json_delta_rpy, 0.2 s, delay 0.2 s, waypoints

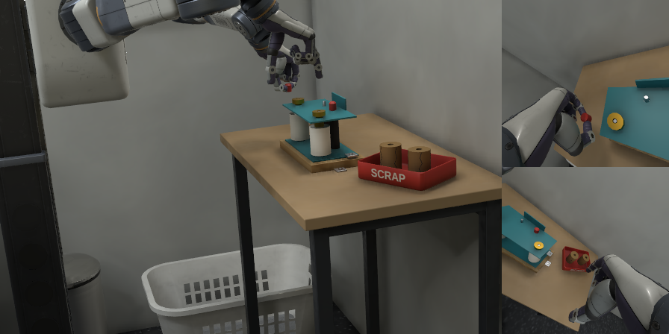R 452 -210 247, -1 -1 -100, 100 1 -1, 58, tips 14 -3 125, 15 96 126, 7 44 74, -10 40 66, -22 39 59. L 533 159 138, 0 0 -100, -76 -65 0, 4, tips 20 -33 106, 18 -59 108, 7 -45 62, -10 -43 56, -22 -42 51. Base. Camera -4 -1795 540, 21 94 -28, 97 -24 -8

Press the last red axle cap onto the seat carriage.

{"right": {"position": {"x": -0.3, "y": -0.3, "z": 0.3}, "rotation": {"roll": 0.0, "pitch": -0.4, "yaw": -0.2}, "thumb": {"thumb_x": 0.0, "thumb_y": -0.1, "thumb_z": 0.0}, "index": {"index_x": 0.2, "index_y": 0.2, "index_z": 0.1}, "middle": {"middle_x": 0.0, "middle_y": 0.0, "middle_z": -0.7}, "ring": {"ring_x": 0.0, "ring_y": 0.0, "ring_z": 0.1}, "little": {"little_x": 0.2, "little_y": 0.2, "little_z": -0.4}}, "left": {"position": {"x": 47.7, "y": -78.6, "z": 10.0}, "rotation": {"roll": 0.2, "pitch": -0.1, "yaw": 26.5}, "grip": 0.00, "thumb": {"thumb_x": -0.2, "thumb_y": -5.0, "thumb_z": -2.0}, "index": {"index_x": 1.0, "index_y": 6.0, "index_z": -3.1}, "middle": {"middle_x": 0.0, "middle_y": 0.8, "middle_z": 0.8}, "ring": {"ring_x": -0.1, "ring_y": -0.3, "ring_z": -0.2}, "little": {"little_x": 0.8, "little_y": 1.3, "little_z": 1.3}}}
